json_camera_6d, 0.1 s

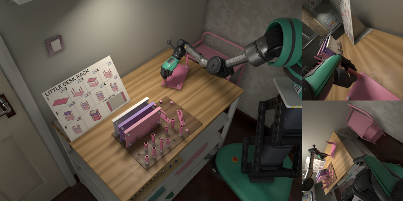R 782 -254 1438, -86 46 -23, -25 2 97, 96, tips 15 -12 123, 21 106 124, 4 106 125, -13 107 122, -28 104 102. L 91 -153 1595, -6 70 71, 75 -44 50, 5, tips 15 -36 124, 22 -59 126, 5 -53 123, -10 -43 56, -22 -42 51. Base. Camera 1152, -1 -68 -74
{"right": {"position": [0.782, -0.254, 1.438], "rotation": [-0.449, -0.888, -0.101, -0.252, 0.017, 0.967], "gripper": 0.096, "thumb": [0.015, -0.012, 0.123], "index": [0.021, 0.106, 0.124], "middle": [0.004, 0.106, 0.125], "ring": [-0.013, 0.107, 0.122], "little": [-0.028, 0.104, 0.102]}, "left": {"position": [0.091, -0.153, 1.595], "rotation": [-0.661, -0.560, 0.498, 0.747, -0.438, 0.500], "gripper": 0.005, "thumb": [0.015, -0.036, 0.124], "index": [0.022, -0.059, 0.126], "middle": [0.005, -0.053, 0.123], "ring": [-0.010, -0.043, 0.056], "little": [-0.022, -0.042, 0.051]}, "base": [0.000, 0.000, 0.000]}

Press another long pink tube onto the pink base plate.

{"right": {"position": [0.783, -0.253, 1.437], "rotation": [-0.448, -0.888, -0.102, -0.253, 0.016, 0.967], "gripper": 0.096, "thumb": [0.015, -0.012, 0.123], "index": [0.021, 0.106, 0.124], "middle": [0.004, 0.106, 0.125], "ring": [-0.013, 0.107, 0.122], "little": [-0.028, 0.104, 0.102]}, "left": {"position": [0.091, -0.151, 1.596], "rotation": [-0.663, -0.562, 0.495, 0.746, -0.437, 0.502], "gripper": 0.000, "thumb": [0.016, -0.043, 0.122], "index": [0.022, -0.054, 0.124], "middle": [0.005, -0.052, 0.122], "ring": [-0.010, -0.043, 0.055], "little": [-0.021, -0.041, 0.051]}, "base": [0.000, 0.000, 0.000]}
